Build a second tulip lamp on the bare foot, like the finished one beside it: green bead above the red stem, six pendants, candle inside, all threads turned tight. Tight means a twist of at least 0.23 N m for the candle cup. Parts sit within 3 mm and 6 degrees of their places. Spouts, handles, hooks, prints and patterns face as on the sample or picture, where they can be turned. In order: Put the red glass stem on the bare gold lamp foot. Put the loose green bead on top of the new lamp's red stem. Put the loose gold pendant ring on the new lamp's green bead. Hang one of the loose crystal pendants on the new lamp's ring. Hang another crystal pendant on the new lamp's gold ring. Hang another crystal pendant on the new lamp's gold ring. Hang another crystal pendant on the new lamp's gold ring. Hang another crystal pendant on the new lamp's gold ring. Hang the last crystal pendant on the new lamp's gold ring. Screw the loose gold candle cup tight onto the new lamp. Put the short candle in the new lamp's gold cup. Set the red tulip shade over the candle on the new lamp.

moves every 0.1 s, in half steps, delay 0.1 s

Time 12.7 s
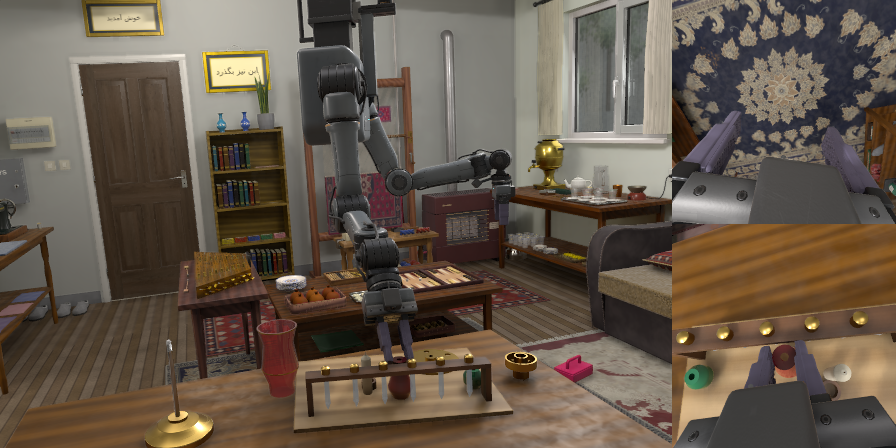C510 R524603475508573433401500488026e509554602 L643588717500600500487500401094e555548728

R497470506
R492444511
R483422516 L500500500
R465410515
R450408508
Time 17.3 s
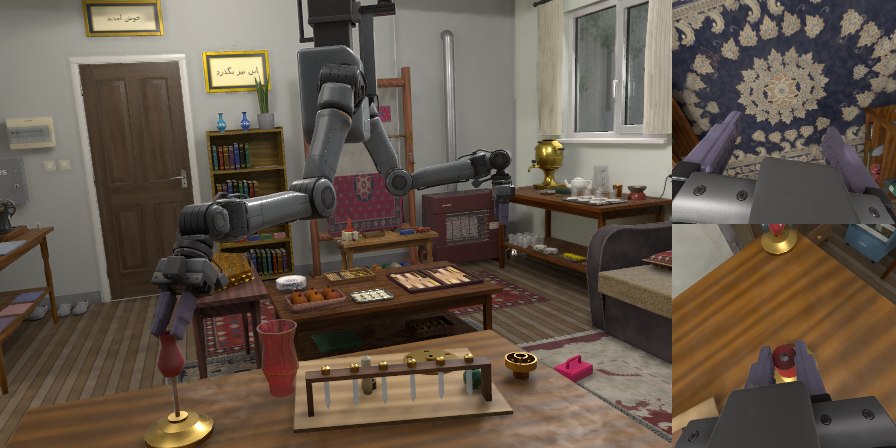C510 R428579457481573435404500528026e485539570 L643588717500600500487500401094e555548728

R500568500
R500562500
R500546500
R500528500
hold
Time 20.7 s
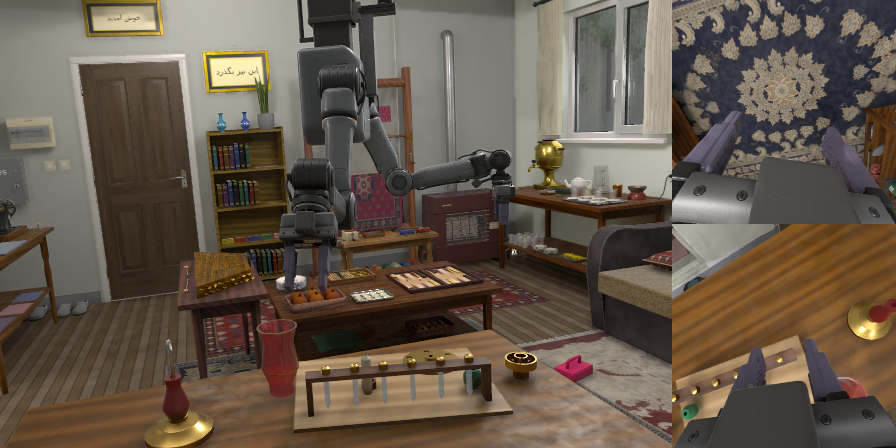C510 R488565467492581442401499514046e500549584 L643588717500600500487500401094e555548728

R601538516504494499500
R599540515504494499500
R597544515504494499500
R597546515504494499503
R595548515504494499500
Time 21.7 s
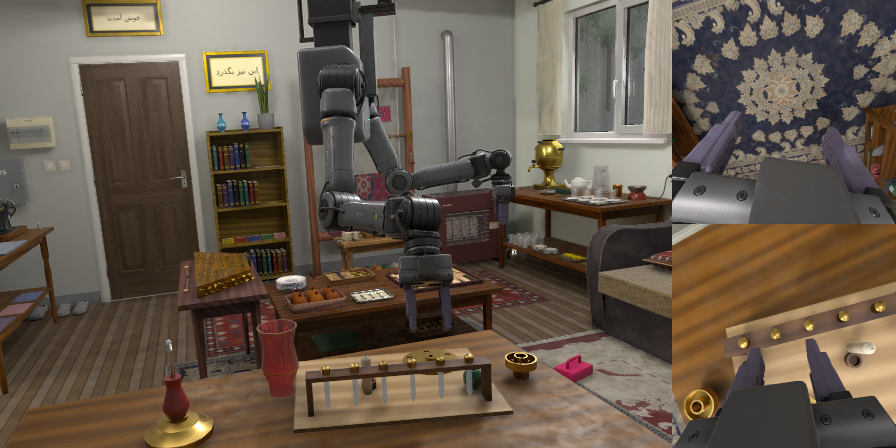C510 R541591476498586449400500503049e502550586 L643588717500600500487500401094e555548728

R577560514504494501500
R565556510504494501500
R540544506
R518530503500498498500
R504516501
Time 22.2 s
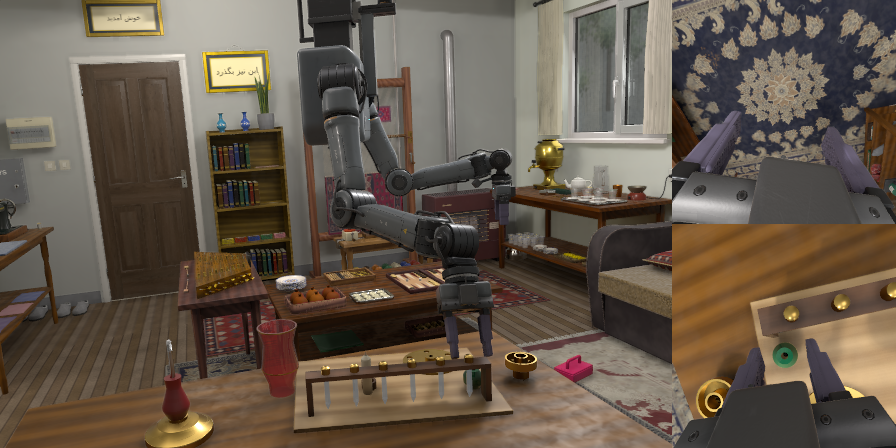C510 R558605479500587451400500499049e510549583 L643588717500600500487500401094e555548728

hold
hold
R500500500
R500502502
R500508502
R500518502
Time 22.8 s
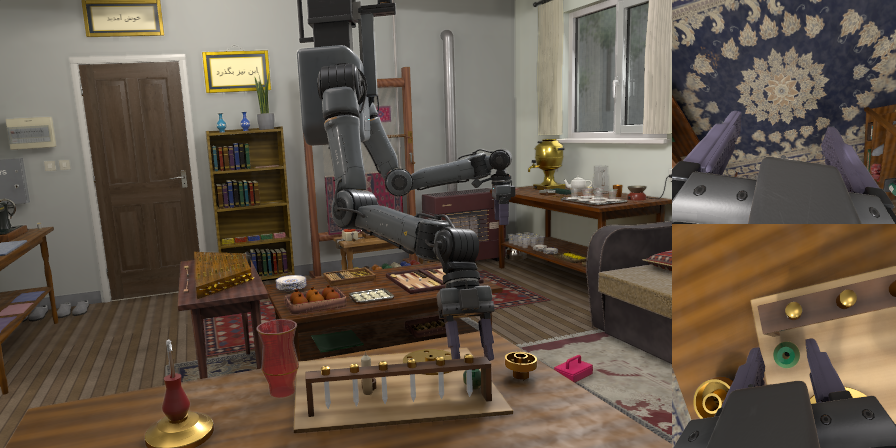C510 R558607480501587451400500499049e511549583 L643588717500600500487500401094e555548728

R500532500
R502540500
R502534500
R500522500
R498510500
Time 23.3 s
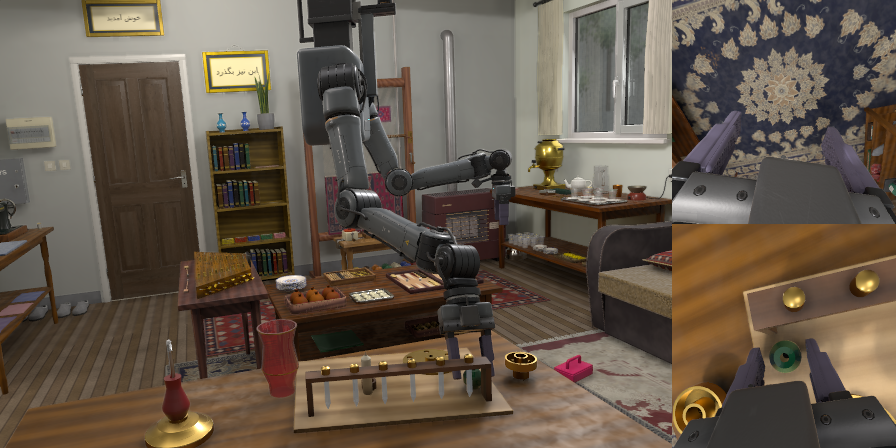C510 R558615480501587451400500499049e513548583 L643588717500600500487500401094e555548728

hold
R500500500
R500500500502500500476
hold
R500500500
hold
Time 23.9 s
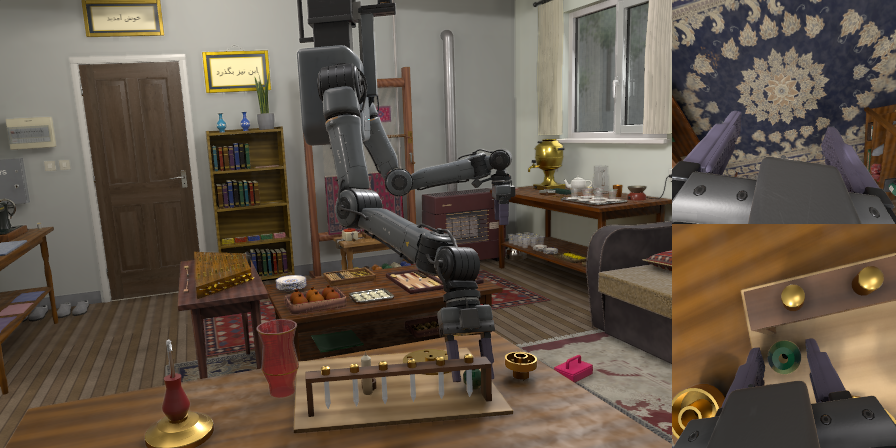C510 R558616480501588452400500499049e513548582 L643588717500600500487500401094e555548728

hold
hold
hold
hold
R500488500
R498472500
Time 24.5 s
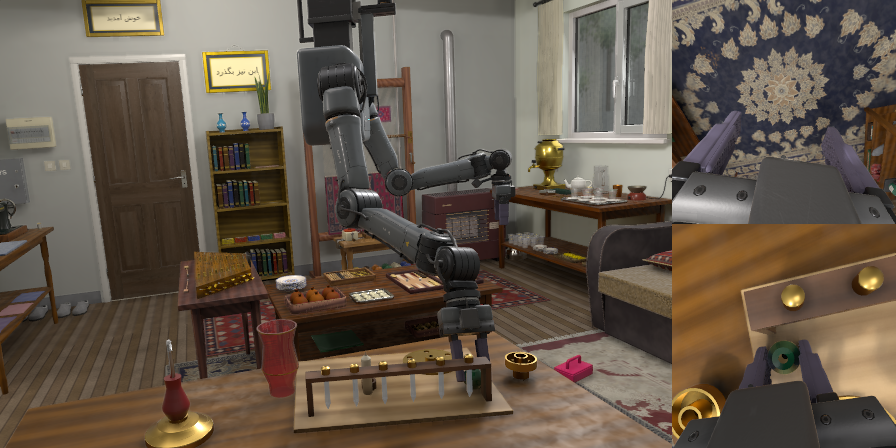C510 R558616480501588452400500499034e513548582 L643588717500600500487500401094e555548728

R488448496500502500500
R476428496500506500500
R460418494500506500500
R443420491500506502500
R427426487500506502500
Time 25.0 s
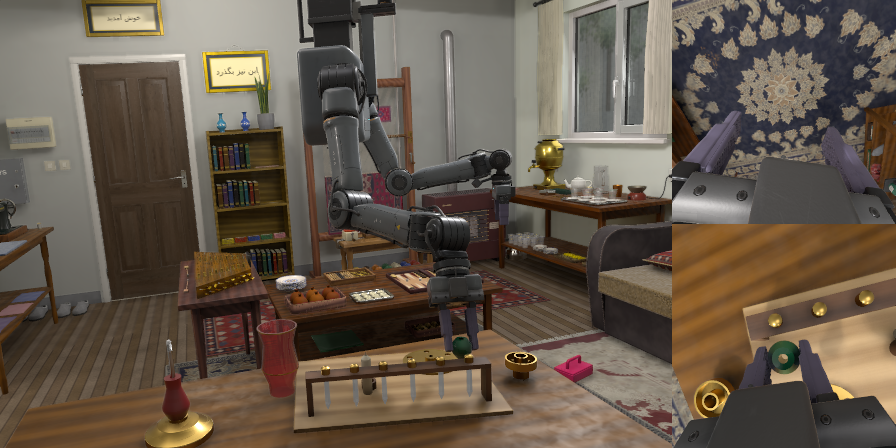C510 R551599479499588452400500502034e508549584 L643588717500600500487500401094e555548728

R419434485500506500500
R413444484500506500500
R409452484500506500500
R405456483500506500500
R403462485500506500500
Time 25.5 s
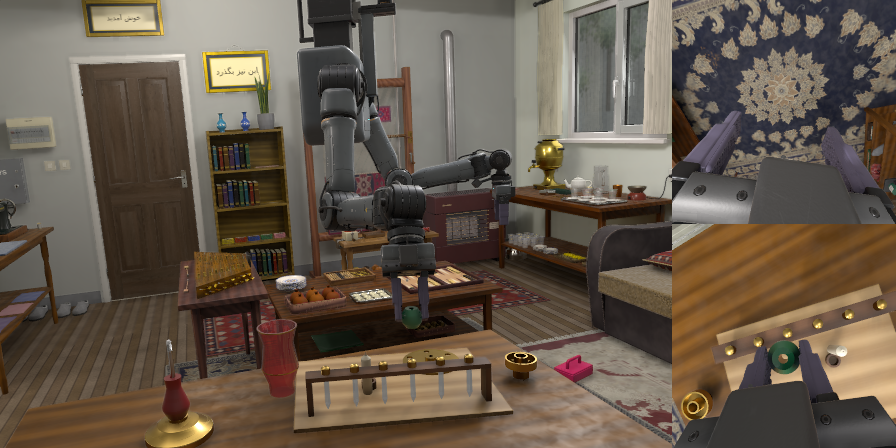C510 R528582474497588452400500508034e502550585 L643588717500600500487500401094e555548728

R401468485500506500500
R400470482500506502500
R400472482500508502500
R399476484500508500500
R397480484500506500500
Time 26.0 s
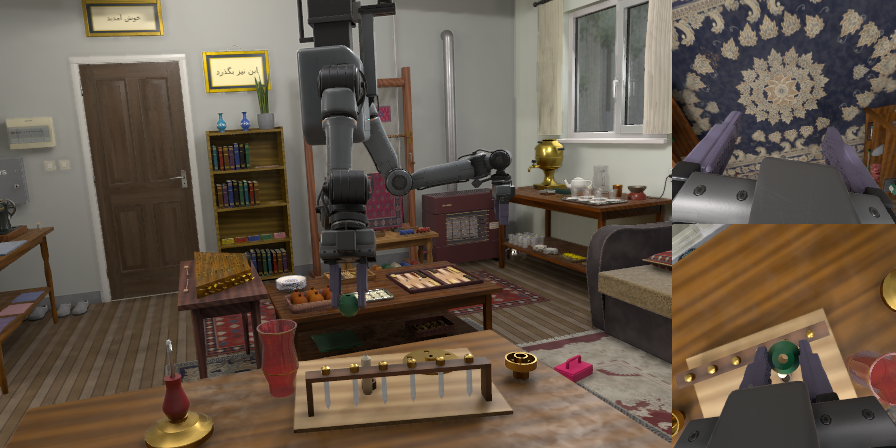C510 R500574470493588452401500514034e501549584 L643588717500600500487500401094e555548728

R398482482500506500500
R398484482500506502500
R397486484500506502500
R395488484500506500500
R397490484500506500500
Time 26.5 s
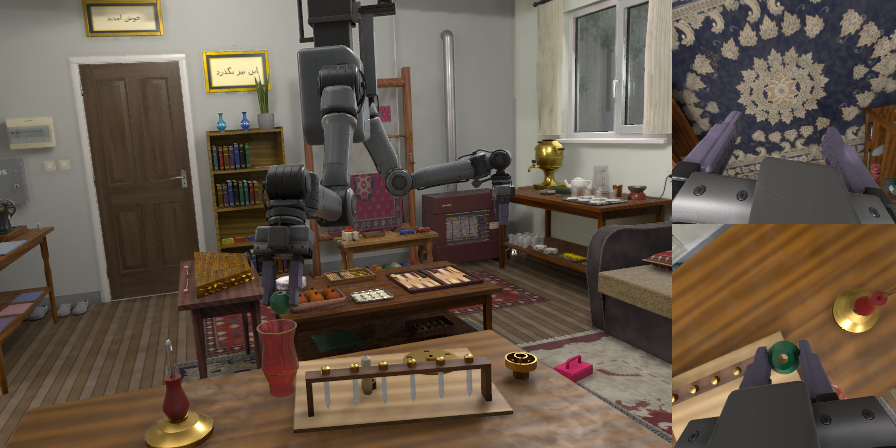C510 R472570465491588453402500519034e499545576 L643588717500600500487500401094e555548728

R395492484500508502500
R395496484500508502500
R395500484500506500500
R400504482500506500500
R407510485500506500500
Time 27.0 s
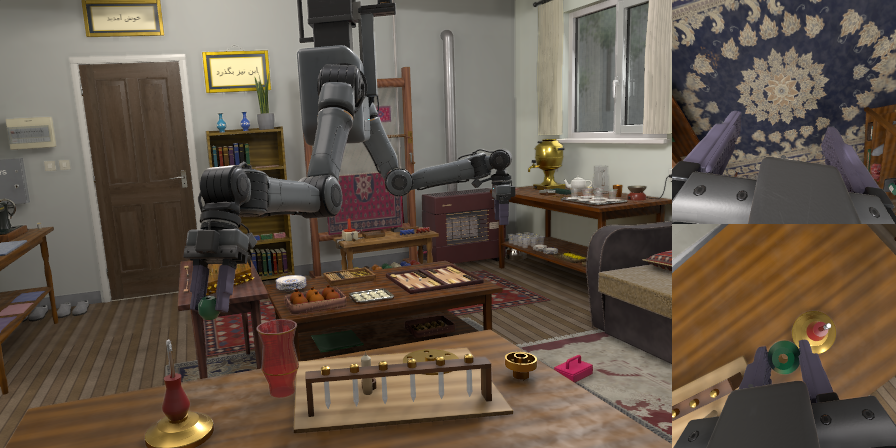C510 R443569460488588454403500525034e490537566 L643588717500600500487500401094e555548728

R421516488500506502500
R451520492
R478520499
R494514501
hold
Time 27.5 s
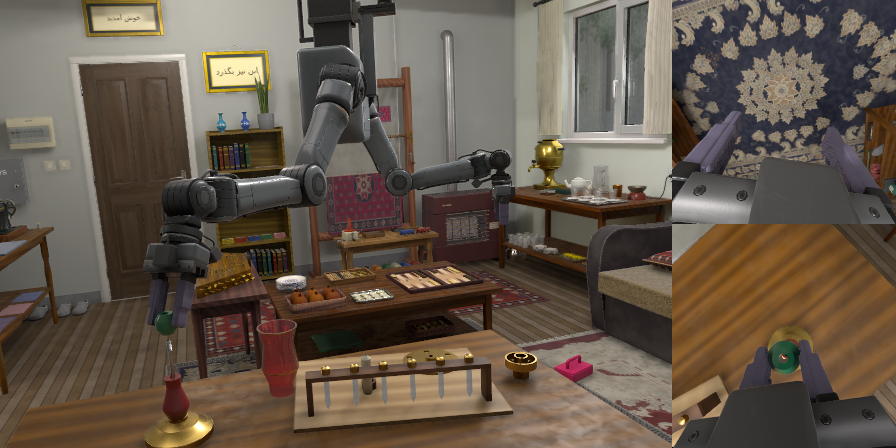C510 R428573457486588454404500528034e481530561 L643588717500600500487500401094e555548728

hold
hold
hold
R500506502
R500512500498500500500
R500516500
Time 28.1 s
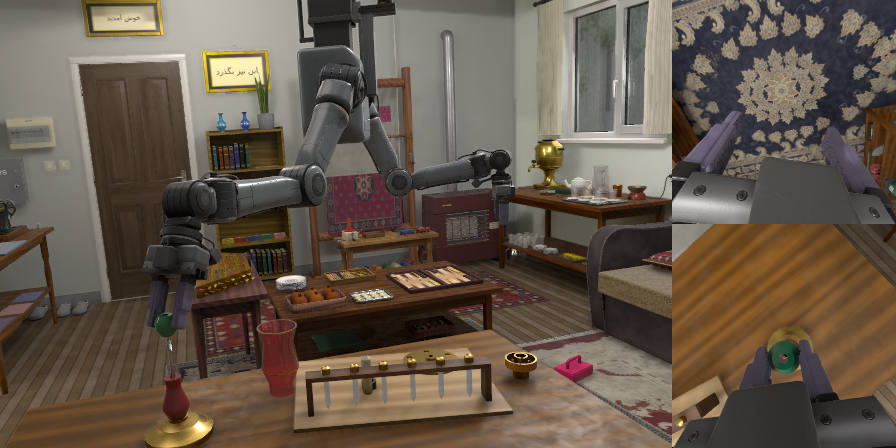C510 R428574457486588454404499528034e481530561 L643588717500600500487500401094e555548728

R500516500
R500520500
R500522502
R500522502
R500518500
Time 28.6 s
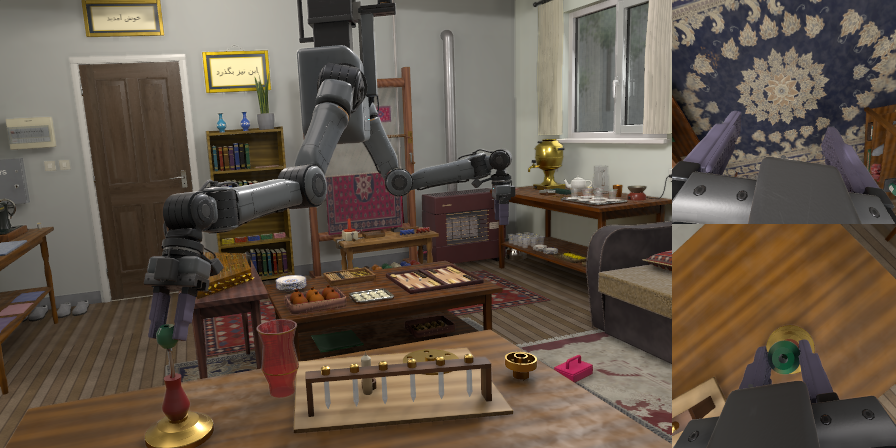C510 R428579457486587453404500528034e481530561 L643588717500600500487500401094e555548728

R500510500
hold
hold
hold
R500508500
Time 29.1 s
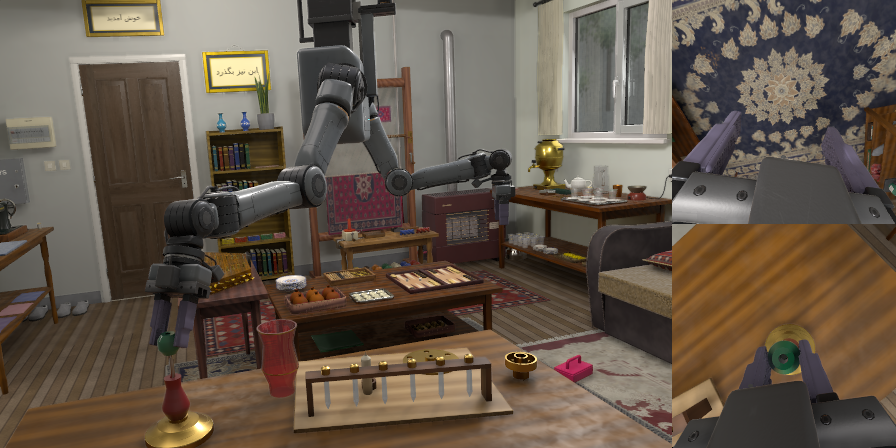C510 R428582457486587453404500528034e481531562 L643588717500600500487500401094e555548728

R500520500
R500534500
R500544500
R500538500
R500524500
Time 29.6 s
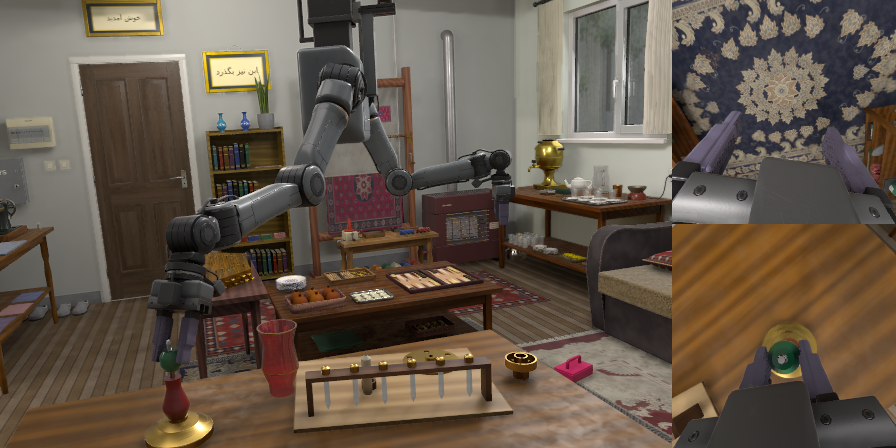C510 R428590457486588454404500528034e480530561 L643588717500600500487500401094e555548728

R500510500
hold
R500500500
hold
R500500500500500500512
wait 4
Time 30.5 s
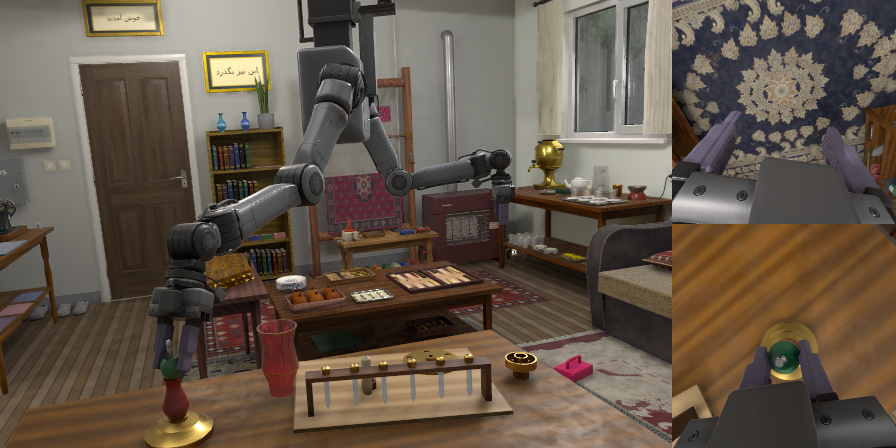C510 R428592457486587453404500528034e479529561 L643588717500600500487500401094e555548728

hold
hold
hold
R500488500
R502470500
R512446504502500498500
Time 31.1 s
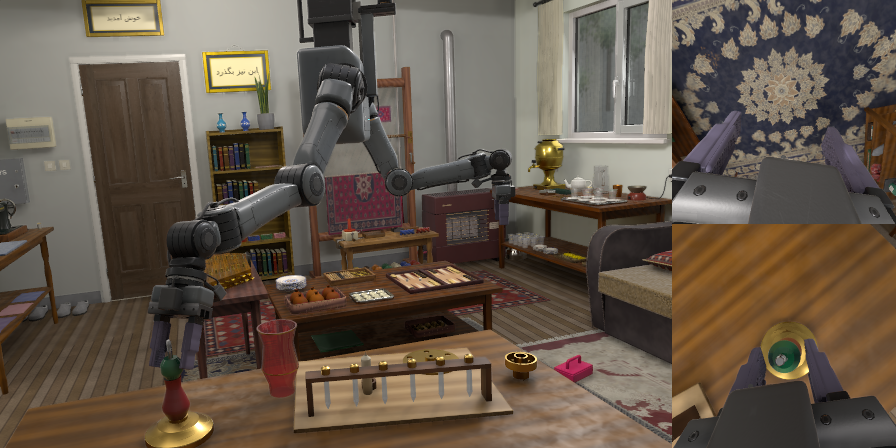C510 R428590457486587453404500528046e479530561 L643588717500600500487500401094e555548728

R527428510502498498500
R550430520502498500500
R574444532502498498497
R593464539502498498500
R599482540504498499500
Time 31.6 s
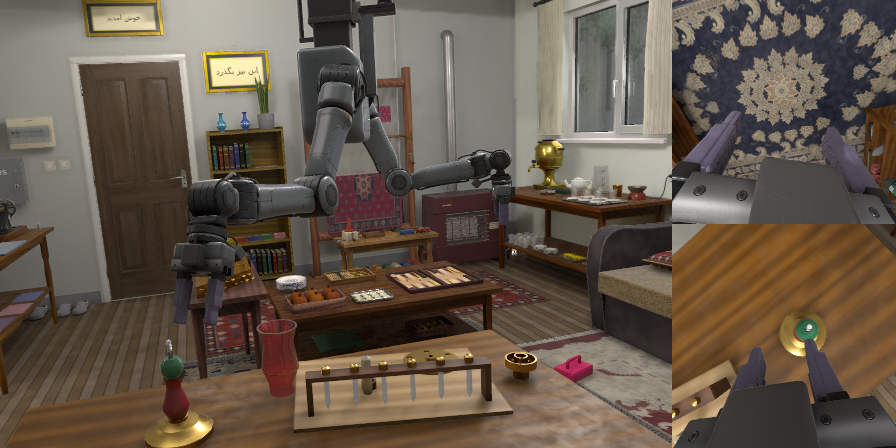C510 R441573463488588455404500527046e487537567 L643588717500600500487500401094e555548728

R601498542504498499496
R601508542502498498500
R603518542502498498500
R601522542504496499500
R599526542
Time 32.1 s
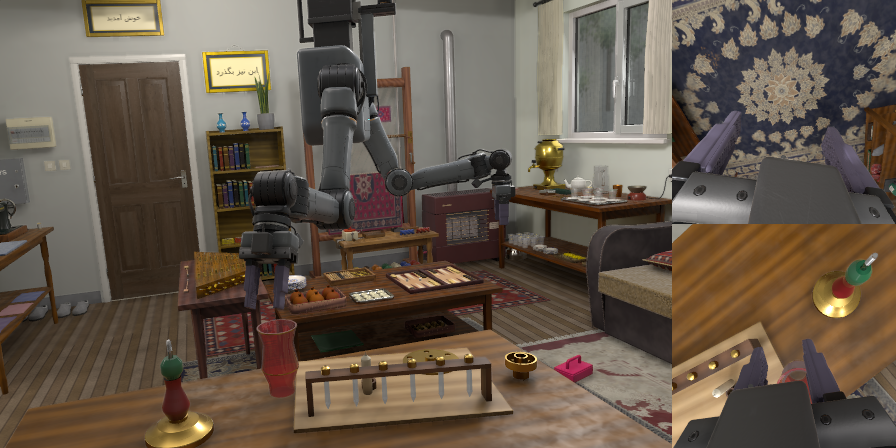C510 R469574475489590457403500525042e498548582 L643588717500600500487500401094e555548728

R597530540502498498497
R597534541504498499500
R595534539
R593536539502498498500
R595540539502496498500
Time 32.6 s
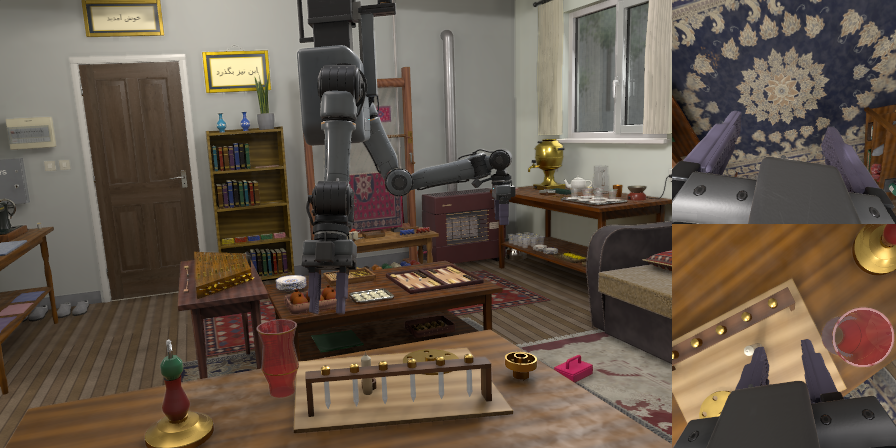C510 R496583487490591459403500523039e499553596 L643588717500600500487500401094e555548728

R593542539
R591542539502498498500
R591546539504498499500
R591548539504498499500
R589548536502496498500
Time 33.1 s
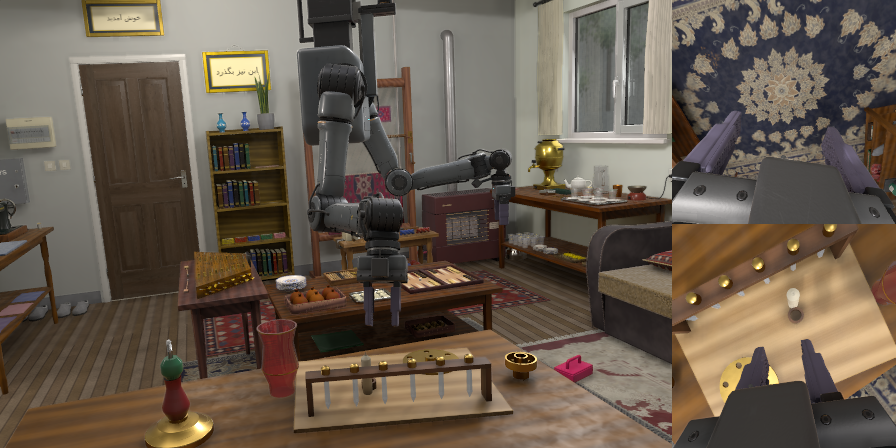C510 R521595498491592461402500521039e494553603 L643588717500600500487500401094e555548728

R586552536502496498500e495498491
R578554532e502498488
R567552527502498498500e514500490
R544542519e517502497
R519530509
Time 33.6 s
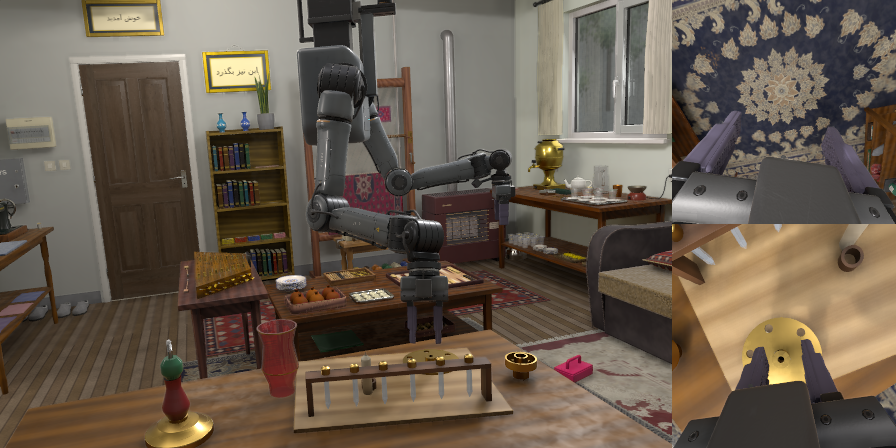C510 R542609507493593463402500519039e494553601 L643588717500600500487500401094e555548728

R506516503
hold
hold
hold
R498510500
R498518498
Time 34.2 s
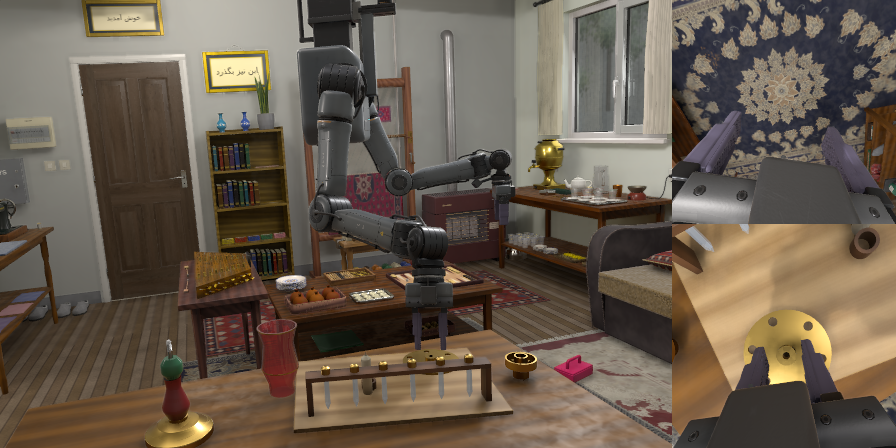C510 R543612508493593463402501519039e495553601 L643588717500600500487500401094e555548728

R500522500
R500518500
R500512500
hold
hold
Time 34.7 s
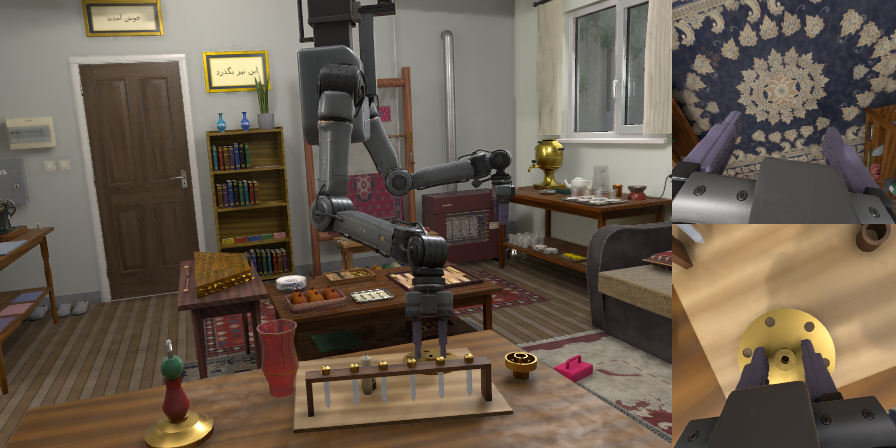C510 R543617507493593463402500519039e497553601 L643588717500600500487500401094e555548728

R500498500502500500475
hold
hold
hold
hold
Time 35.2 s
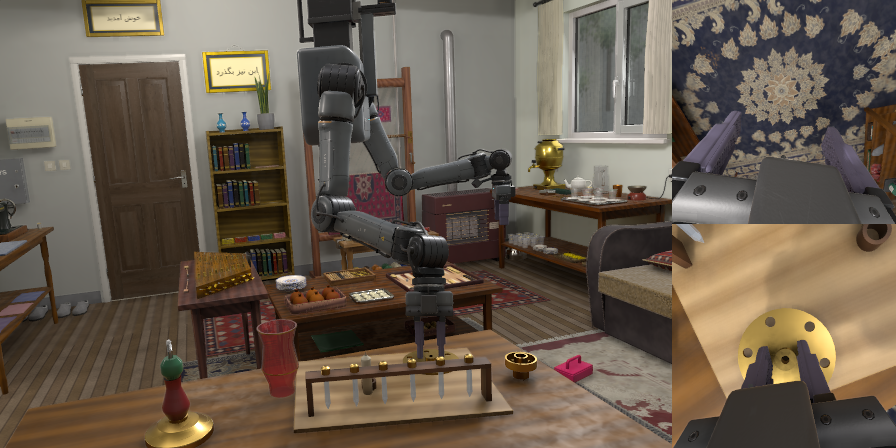C510 R543617507493593464402500519025e497553601 L643588717500600500487500401094e555548728

hold
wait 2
R498488498
R496472497
R485446492
R470428487500502500500
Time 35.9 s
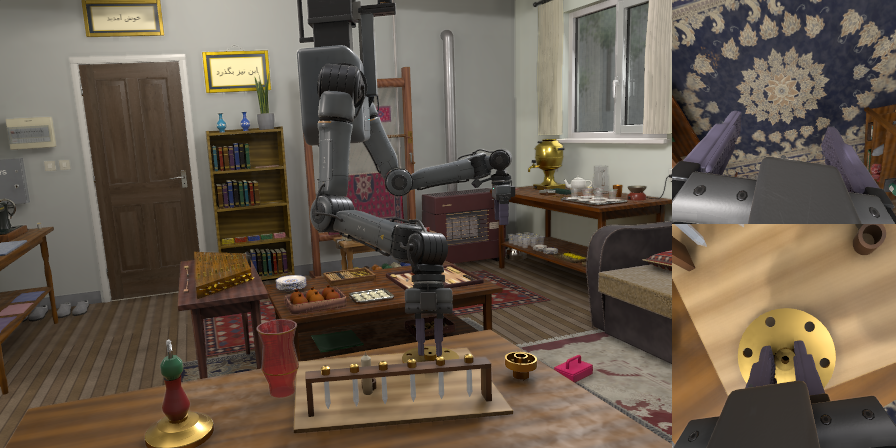C510 R543614507493593464402500519024e496553601 L643588717500600500487500401094e555548728

R449424478
R432428469500502502500
R422436466500504502500
R417444463
R413450462
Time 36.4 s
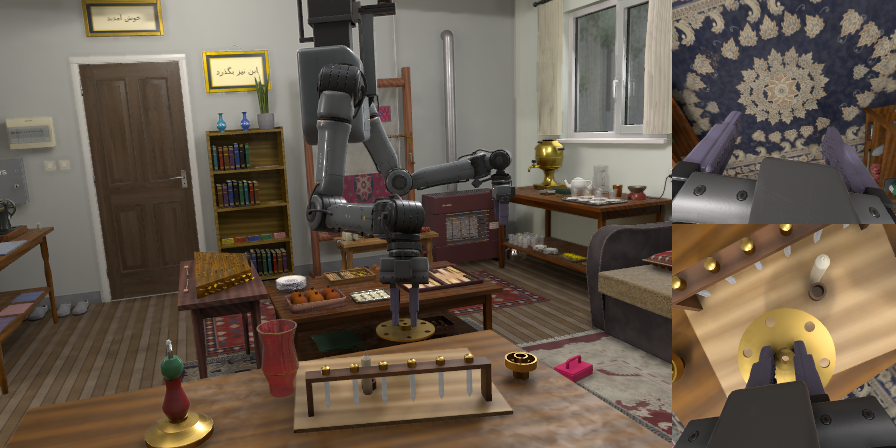C510 R528595501492593464402500521024e493553601 L643588717500600500487500401094e555548728

R411456462500502500500
R409460459
R409462459498504500500
R407466459
R405468459500502502500
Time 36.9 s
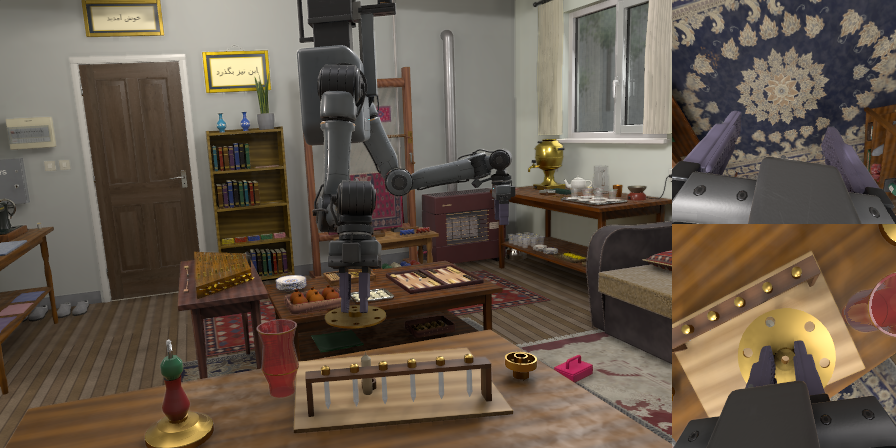C510 R503583490492593464403501523024e499553597 L643588717500600500487500401094e555548728

R405470459500502502500
R403472459
R403476459500502500500
R405476459500504500500
R403478459
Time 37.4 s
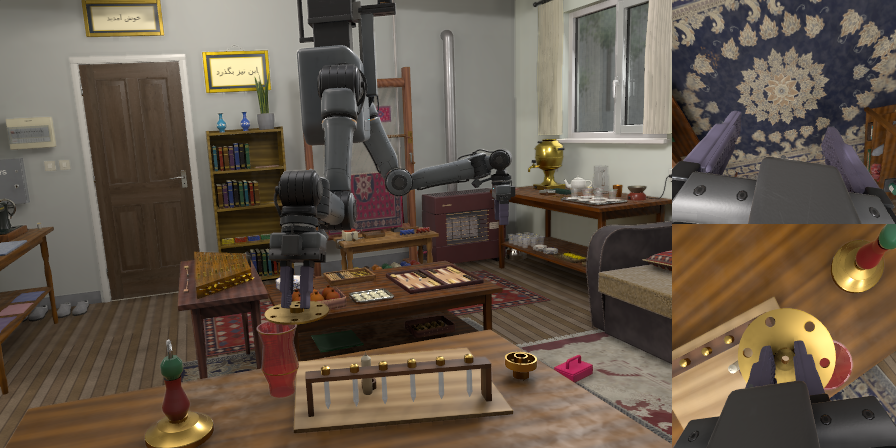C510 R477576478491593464403500524024e499548583 L643588717500600500487500401094e555548728

R401480458500502502500
R403484459
R404486457500502500500
R402488456500504500500
R401492458
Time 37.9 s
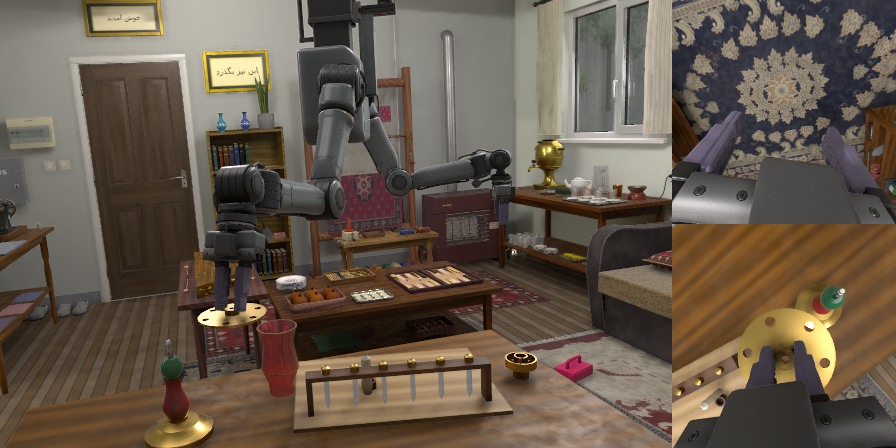C510 R450571466491593465404500526024e490538567 L643588717500600500487500401094e555548728

R409500463500502502500
R424508468500502502500
R452514480
R479516493
R492512499
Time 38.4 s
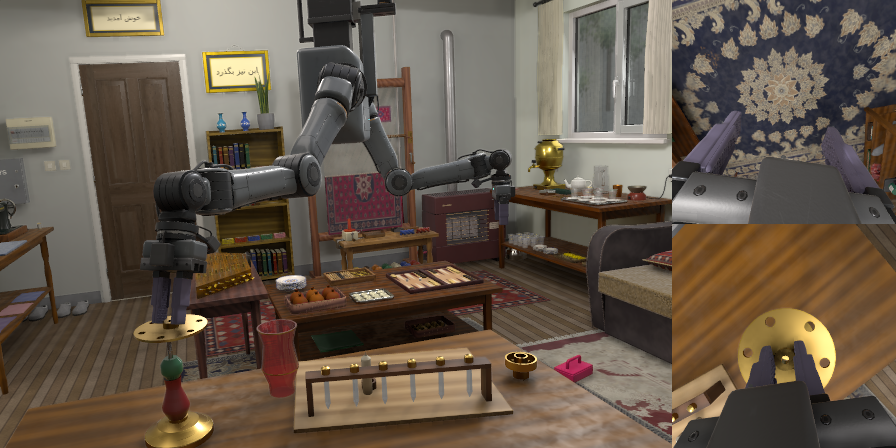C510 R429572456490593465404500528024e478523555 L642588717500600500487500401094e555548728

hold
R498498500
hold
R502502500
R500506500
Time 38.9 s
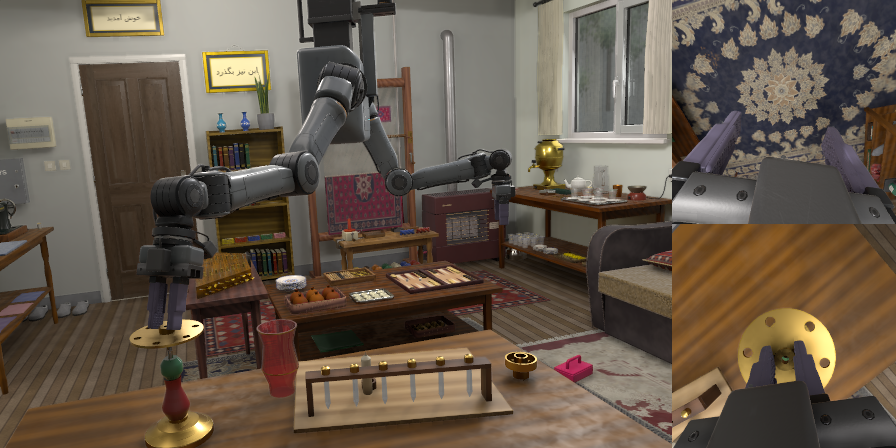C510 R428574456489593465404500528024e477522555 L643588717500600500487500401094e555548728

R498512500
R498518500
R500518500498500500500
R500522500
R500528502
